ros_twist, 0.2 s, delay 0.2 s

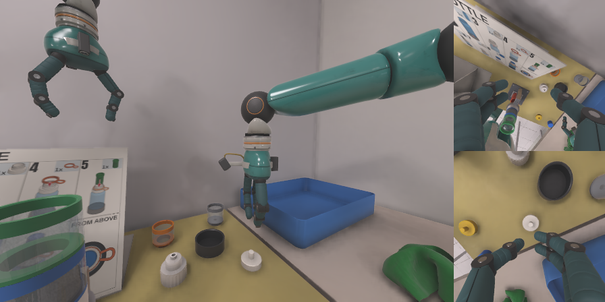R 513 -119 116, 0 1 -100, 100 -6 0, 16, tips 0 -17 145, 12 16 146, -12 16 146. L 540 232 341, 1 0 -100, 71 -70 1, 68, tips 0 43 145, 12 -42 146, -12 -42 147. Base. Camera 196 -12 283, 99 -13 -7, -13 -99 0

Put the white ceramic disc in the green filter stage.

right_twist: {linear: {x: -0.002, y: 0.005, z: -0.057}, angular: {x: 0.00, y: 0.00, z: 0.00}}
right_gripper: {position: 0.015}
right_thumb: {thumb_x: 0.000, thumb_y: 0.000, thumb_z: 0.000}
right_index: {index_x: 0.000, index_y: 0.000, index_z: 0.000}
right_middle: {middle_x: 0.000, middle_y: 0.000, middle_z: 0.000}
left_twist: {linear: {x: 0.000, y: 0.000, z: 0.000}, angular: {x: 0.00, y: 0.00, z: 0.00}}
left_gripper: {position: 0.069}
left_thumb: {thumb_x: 0.000, thumb_y: 0.000, thumb_z: 0.000}
left_index: {index_x: 0.000, index_y: 0.000, index_z: 0.000}
left_middle: {middle_x: 0.000, middle_y: 0.000, middle_z: 0.000}
cmd_vel: {linear: {x: 0.000, y: 0.000}, angular: {z: 0.00}}
